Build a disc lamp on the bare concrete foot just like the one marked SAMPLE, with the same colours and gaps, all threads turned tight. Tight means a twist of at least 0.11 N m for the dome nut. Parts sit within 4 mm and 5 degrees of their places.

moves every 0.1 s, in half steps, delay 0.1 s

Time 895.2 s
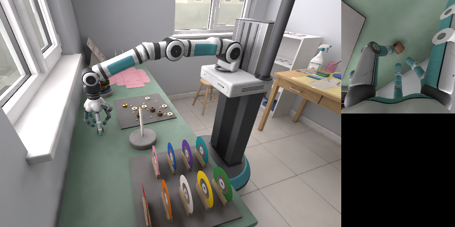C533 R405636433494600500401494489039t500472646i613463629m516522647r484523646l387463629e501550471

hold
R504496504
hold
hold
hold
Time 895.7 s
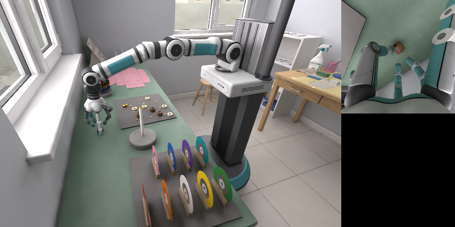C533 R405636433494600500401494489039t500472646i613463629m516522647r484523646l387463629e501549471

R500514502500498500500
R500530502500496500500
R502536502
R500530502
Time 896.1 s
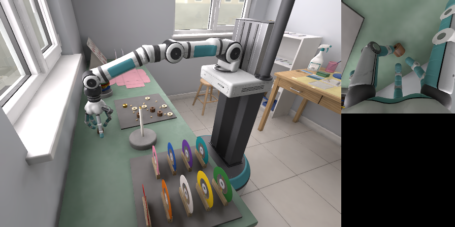C533 R405641433494600500401494487039t500472646i613463629m516522647r484523646l387463629e501552471

R502526502498500500500
R500522502
R502512504
R502502504
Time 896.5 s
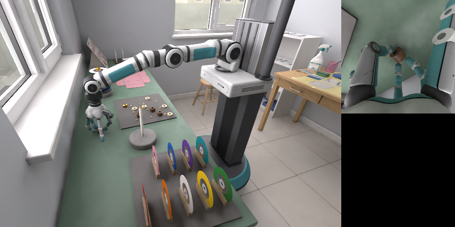C533 R405646432494600499401494487039t500472646i613463629m516522647r484523646l387463629e500559471

hold
hold
Rt500501500m498498499r500499500
Rt500504500m496495499r502497500
Rt500504500
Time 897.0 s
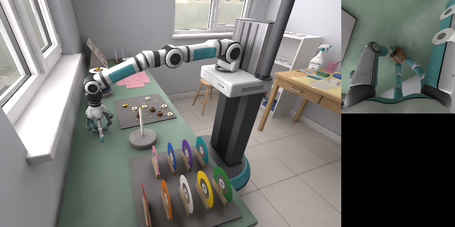C533 R405646433494600499401494487039t500473646i613463629m516522647r484523646l387463629e500559471

Rt500504500m497496500r502497500
Rt500504500m498497500r502496500
Rt500504500m497497500r502497500
Rt500505500m497496500r502496500
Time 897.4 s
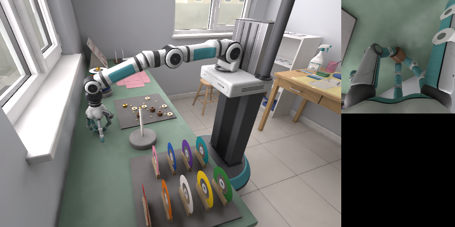C533 R405646433494600499401494487029t500478646i613463629m512517646r486519646l387463629e500559471

Rt500501500m500499500r500499500
Rt500505497i499501501m498497498r502497498l502501502
Rt500509495i496502503m496494496r504494496l506502505
Rt500511494i493502506m495492495r506492496
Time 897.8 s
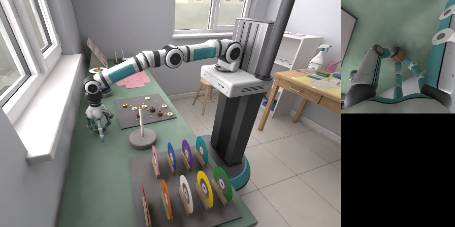C533 R405646433494600499401494487025t500479647i611464631m511516647r487518646l388464630e500559471

Ri493502506r505493496l506502505
Ri495501504m495491495r505492496l506502505
Ri497501502l506502505
R502496502r504492496l506502504
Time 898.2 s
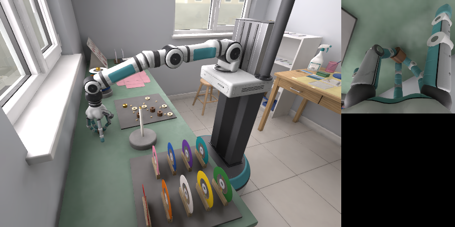C533 R405646433494600499401494487024t500480646i602466638m510516646r488517646l395466636e500559471

R504482502501500506500t500510495i498501501m496492496l506502504
R506468503499500510500i497501502l507502504
R506468503498500518500i496502503m496491496l507502504
R509488505496500524500i495502503l507502504
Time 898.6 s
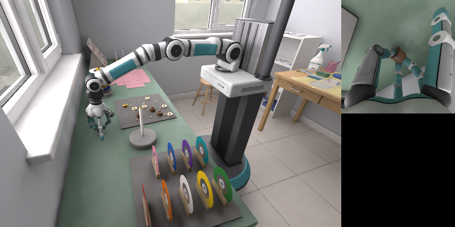C533 R405642433489599499401489487024t500480646i599468640m510516646r489517646l403469641e501549471

R510496505497500528500i498501501r503492496l507502503
R510498505497502532500
R510498503497502534500i498500501m497491495
R510498503495502533500
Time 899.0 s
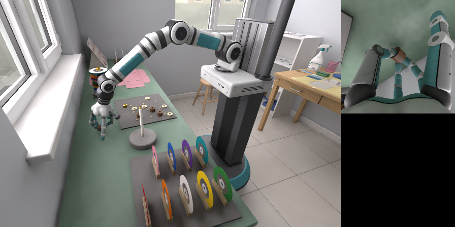C533 R406642433467594497406467488023t500480646i596469642m510515646r488517646l411471645e505530471

R508498503495500531500
R507500505496500526500
R506500503498500520500
R504498502499500514500
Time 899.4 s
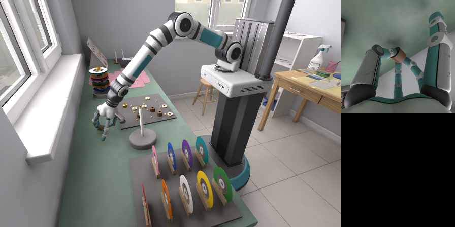C533 R407642434448585494415448490023t500480646i594469643m510515646r488517646l411471645e509522471

R504498502499502512500
R504498502497502514500
R506498503497500514500
R504498504499500512500
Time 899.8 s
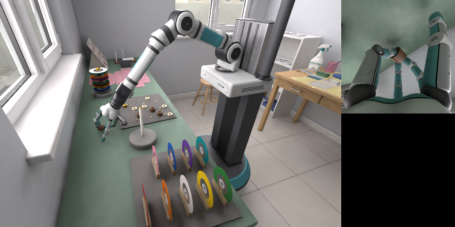C533 R407642433440580494421439491023t500480646i594469643m510515646r488517646l411471645e511520470

R502498504499500512500
R504500504497500514500
R504498502497500514500
R504498502497502514500
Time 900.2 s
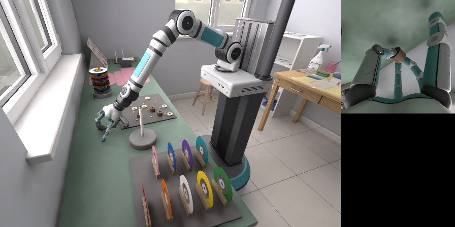C533 R408642434433574493427432491023t500480646i594469643m510515646r488517646l411471645e511520469

R504500504497502514500
R504506504498500518500
R504512502498500520500
R504518500497500514500i499501500m498491496r502492496
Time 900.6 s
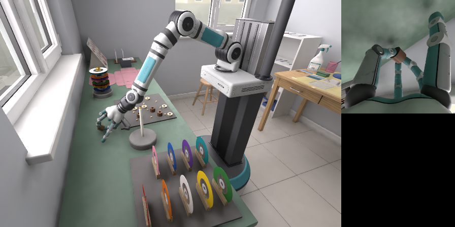C533 R408643434424565492436424493023t500480646i594469643m510515646r488517646l411471645e511521468

R502516502
R500508502
Ri497501501
hold
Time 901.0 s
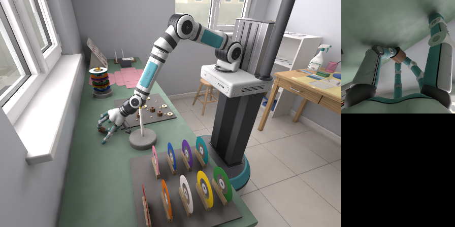C533 R408645434421561492439421494023t500480646i593471644m511515646r488516646l411472645e510524467

hold
R502502504t500496499i498499501m500500501r501499501l501499501
Rm499499500r502497500
Rt500496499i499498500m499498500
Rt500496499r501498500l500498500
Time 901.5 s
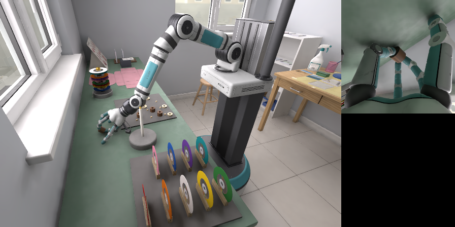C533 R409645434421561492439421494026t500476646i592472644m511515647r488516647l410473645e510524467

Rt500495499m500499500r500500501
Rt500495500m500501500r499501501
hold
Rt500495502
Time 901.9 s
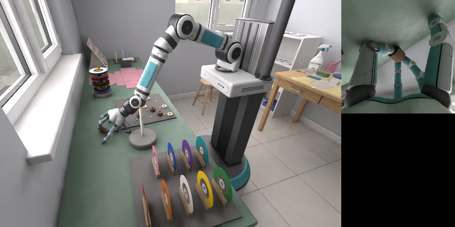C533 R409645434421561492439421494027t500471645i592472644m510514646r489515647l410472645e510524467

Rt500493503r499501499
Rt500491503
Rt500490504
Rt500489503
Rt500488503
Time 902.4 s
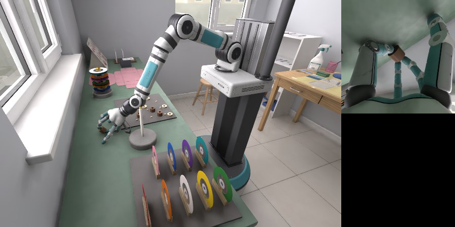C533 R408645434421561492439421494030t500470646i591470644m510515646r488516646l411471645e510524467

R510504505t500488503
R519502506
R527498506
R531488505
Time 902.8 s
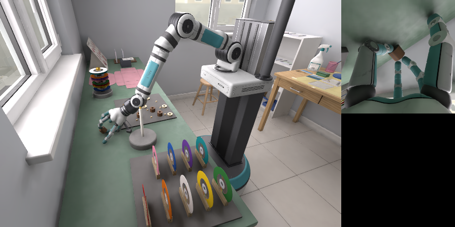C533 R410645434421561492439421494031t500468646i591470644m510515646r488516646l411471645e511523467

R531464505500500496500
R527446508501500492500t500497501
R517456507503500484500t500505499
R509486505504500476500t500506498
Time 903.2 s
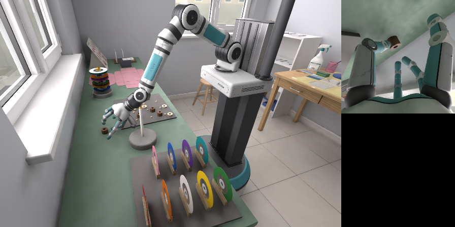C533 R416637435424564492436423493036t500460648i591470644m510515646r488516646l411471645e515514468

R502502502504500474500
R502504500502500480500t500502499
R502504502501500484500
R502506504501500486500
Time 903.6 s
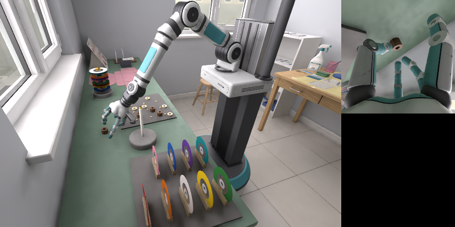C533 R417638435435576494424435492033t500465647i591470644m510515646r488516646l411471645e516512470

R502504502501500486500
R502504502501500486500
R500504502501500486500
R500506502503500484500
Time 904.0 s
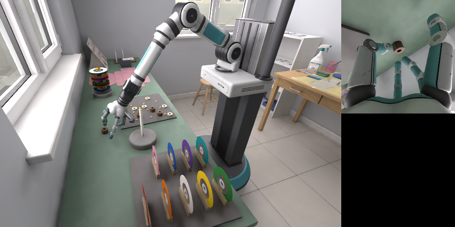C533 R417639435444582494418443491033t500465646i591470644m510515646r488516646l411471645e515513471

R502506502503500484500
R504506502503500484500
R502508502502500480500
R500508502502500478500
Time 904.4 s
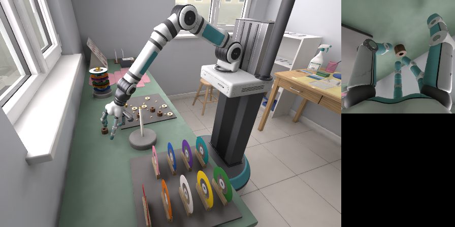C533 R418641434454589496412454491033t500465646i591470644m510515646r488516646l411471645e513515471

R502508502500500480500
R502504500501500484500
R502502500501500490500
R502502500499500494500
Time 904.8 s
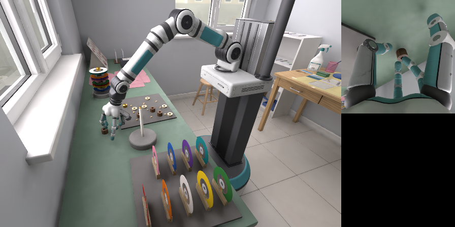C533 R418643434467594497406467490033t500465646i591470644m510515646r488516646l411471645e511519471

hold
hold
hold
Rt500503502i506498497m502502500r498502500l495499497
Rt500505501i507498496l493498497
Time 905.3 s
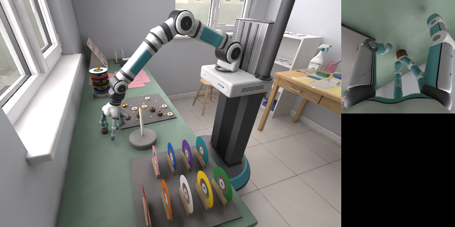C533 R418644434468595497406468490033t500465647i591470644m510515646r488516646l411471645e510520471

Rt500505501i507498496m502502500r498503500l493498496
Rt500505500i506498496m502502500l494498497
Rt500505500i506498496m502502500r499503500l497499498
Rt500505500i506498496m502502500r499503500l497499498
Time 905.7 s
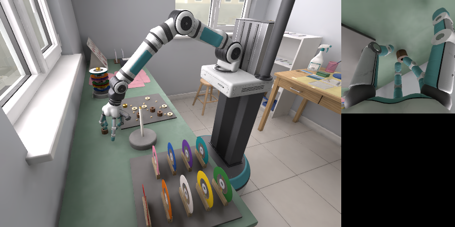C533 R418644434468595497406468490033t500472648i599467639m513517646r486519646l402468641e510520471

Rt500505500i505499496m502502500r498502500l498499498
Rt500505500i505499496m502503500r498502500l498499498
Rt500505500i504499496r498502500l497499497
Rt500505500i505498496m501503500r498502500l496499497
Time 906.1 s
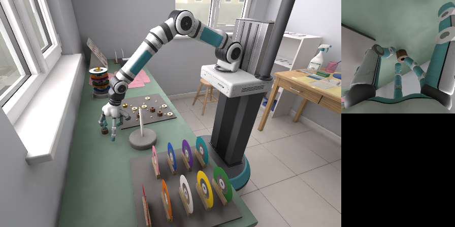C533 R418643434468595497406468490033t500478648i605466634m515520646r484522646l400467639e510520471

Rt500505500i505498495m501503500r498502500l495498496
Rt500505499m502502499r498502499l494498496
R502500504t500506499i503499498m502502500r498503500l495498496
R500514504t500507498i502500499m502502499r498503500l496499496
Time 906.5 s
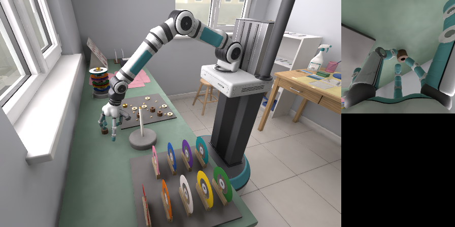C533 R418644434468595497406468490033t500484647i609464631m516522646r482524646l394465634e510520471

R500528504t500507498m502503500r498504501l497499497
R500534502t500508497m502503500r498504500l496499496
R502532504t500508497m503504502r498504501
R503532506t500508496m504505502r497505501
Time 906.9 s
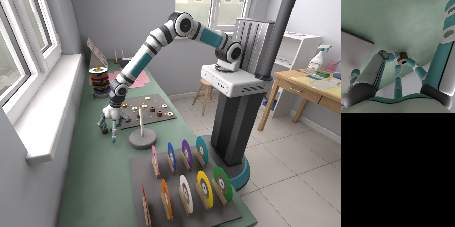C533 R418647434467594496406467491030t500494645i611464630m517524643r480527645l390464630e509522471

R505530506m505504502r497506502
Rm505504502
R503526506503500494500m506503502r497505501
Rm507502502r497504500
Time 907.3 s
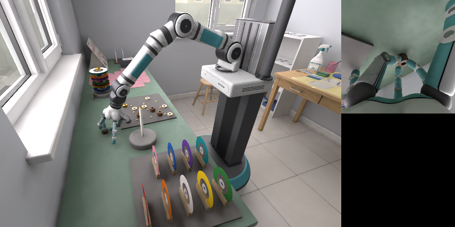C533 R418648434466594495407466491031t500500641i611464630m516525640r477533647l390464630e509523470

Rm507502502r497503500
R505516506503500494500m507502502r497503500
R507500505m507502502
R505482506504498496500m507502502
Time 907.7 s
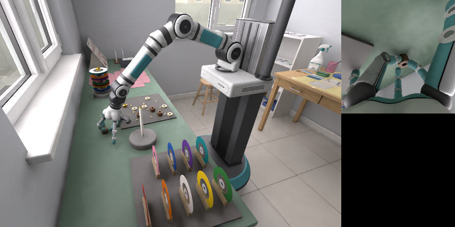C533 R418648434467594496406467491036t500500641i611464630m520526637r473537647l390464630e509524470

R503474508502490496500m505504502
R501472508500482498500m501504502
R501482510500478500500m498503501
R499490508500478500500m498502501
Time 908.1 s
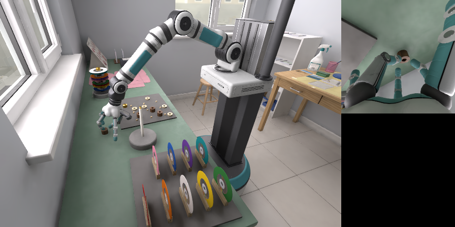C533 R418644435469595494407469482041t500500641i611464630m525530640r473537647l390464630e510521472

R499492506500480500500m499501501
R499492506500484500500
R501494506500488500500m500501501
R500496504500492500500m500501501
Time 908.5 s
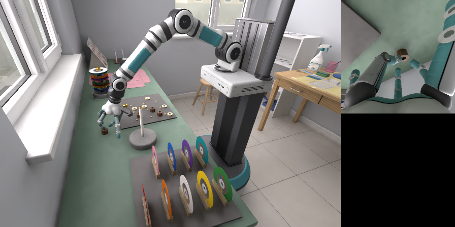C533 R417643436470595490410469469042t500500641i611464630m524532641r473537647l390464630e509519474

Rm500501501
Rm500501501
Rm501501501
Rm501501501
Rm501501501
Rm501501501
Rm501501501
Rm501501501
Rm501501501
Rm501501501
Rm501501501
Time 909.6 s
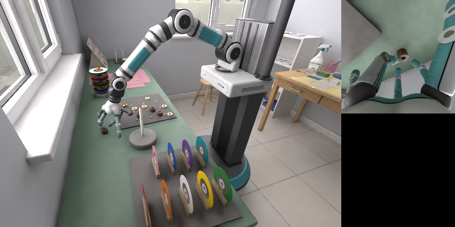C533 R417643436471595489411469467045t500500641i611464630m527537645r473537647l390464630e509519474

Rm501501501
Rm501501501
hold
Rm500501501
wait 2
R502516502
R502532500
R502538500
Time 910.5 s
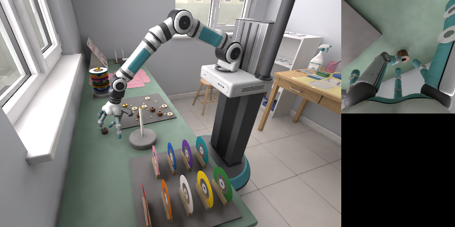C533 R418646436471595489411469467047t500500641i611464630m527538647r473537647l390464630e509520474

R500530500
R500516502
hold
hold
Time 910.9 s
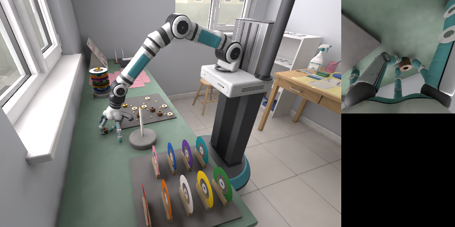C533 R417651436471595489411469467047t500500641i611464630m527538647r473537647l390464630e507524473

R502498502
Rt500503498m498496500r502497500
Rm498497500
Rm498497500r502497500
Rm498497500r502497500
Rm498497500r502497500
Rm498497500r502497500
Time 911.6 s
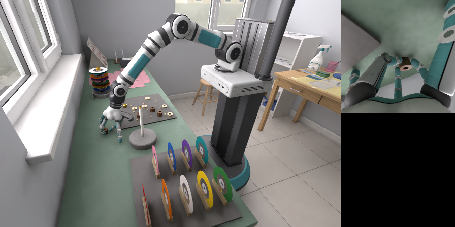C533 R418651436471595489411469467042t500503639i611464630m525534647r475534647l390464630e507524473

Rm498497500r502497500
Rm497497500r503497500
Rm497497500r503497500
Rm497497500r503497500
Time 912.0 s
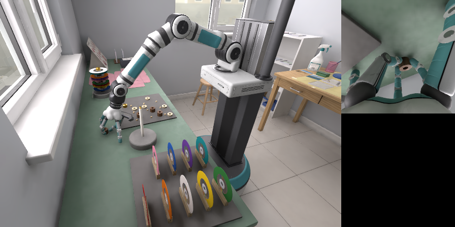C533 R418651436471595489411469467037t500503639i611464630m523531647r477531647l390464630e507524473

Rm497497500r504497500
Rm496497499r505497499
Rm494497499r506497499
Rm493497498r507497498
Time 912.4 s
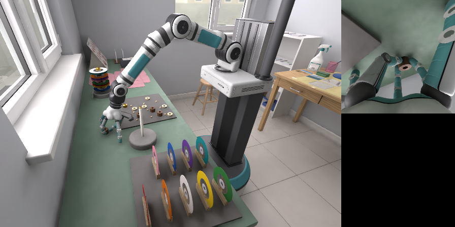C533 R417651436470595489411468467035t500503639i611464630m523529647r478529647l390464630e507524473

R502496502m492497498
R502488502
R502460502
R506430499500502500500
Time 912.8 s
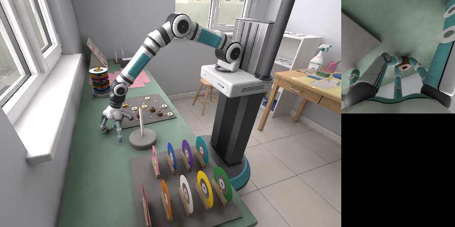C533 R418649436471595489411469467033t500503639i611464630m522528647r478528647l390464630e507524473

R518404494
R533396491500504500500
R547396486500506500500
R557402483500508498500
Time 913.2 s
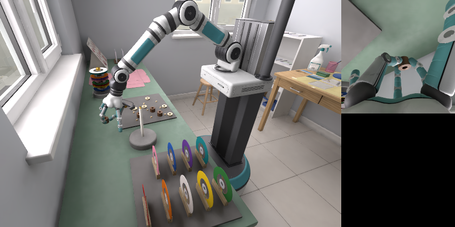C533 R422630434470595490410468469033t500503639i611464630m521528647r478528647l390464630e514511475

R562406480500508498500
R568410478500510498500
R574416477500510500500
R580422475500510500500
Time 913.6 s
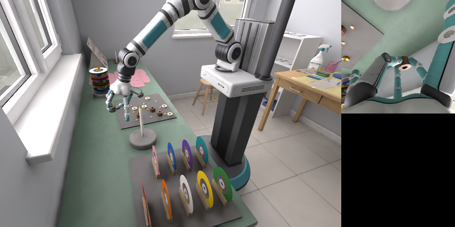C533 R434612430470595491409468474033t500503639i611464630m521528647r478528647l390464630e528495476

R584428472500512498500
R586438472500512498500
R586460472500512500500
R582480473500510500500
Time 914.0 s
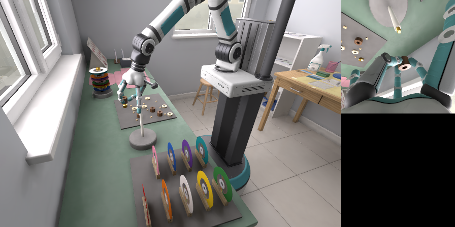C533 R454596423469595494407468483033t500503639i611464630m521528647r478528647l390464630e543484478

R570494478500508498500
R557500483500508498500
R541502488500506498500
R528500494500504500500
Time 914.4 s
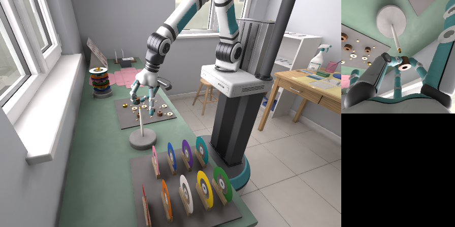C533 R468595418469595496406468489033t500503639i611464630m521528647r478528647l390464630e551480478

R514498499
hold
hold
hold
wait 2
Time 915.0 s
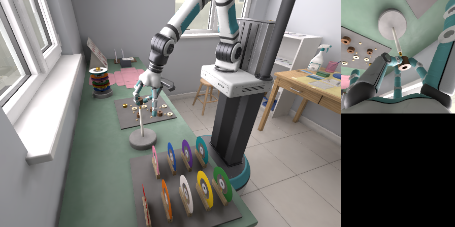C533 R470595417469595497406468490033t500503639i611464630m521528647r478528647l390464630e553480478

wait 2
R504512502
R508528501500500502500
R506532501
R502530502500500502500
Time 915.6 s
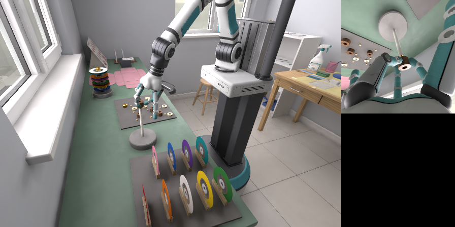C533 R471599417468595497406468490033t500503639i611464630m521528647r478528647l390464630e552481477

R502540504
R502556504
R502572502
R502584502498500502500
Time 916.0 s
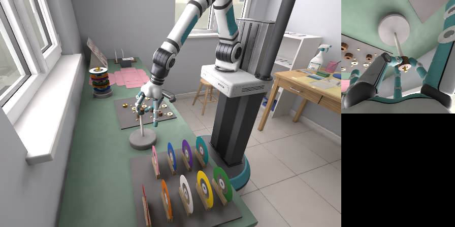C533 R471610417468595497406467490033t500503639i611464630m521528647r478528647l390464630e549483474

R502590502
R502592502
R500590502
R500584502
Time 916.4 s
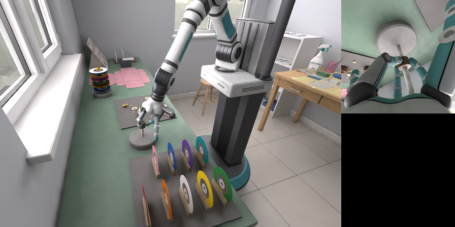C533 R471630417467594497406467491033t500503639i611464630m521527647r478528647l390464630e541491466

R502562504
R502538502
R502516502
hold
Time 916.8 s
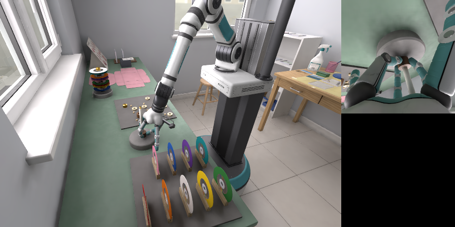C533 R471642417467594497406467491033t500503639i611464630m521527647r478528647l390464630e535499460

hold
Rm502503500r498503500
hold
Rm501502499r498502499
Rm501503499r499502499
Rm502504500r498504500
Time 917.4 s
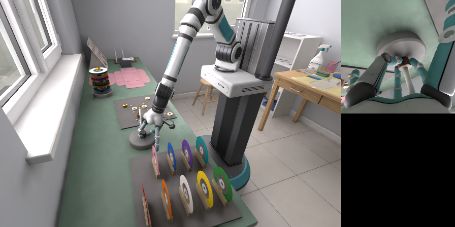C533 R471642417467594497406466490037t500503639i611464630m523530647r476530647l390464630e535499460

Rm503505501r497505501
Rm503505501r497505501
Rm503504500r498504500
Rm502504500r499504500
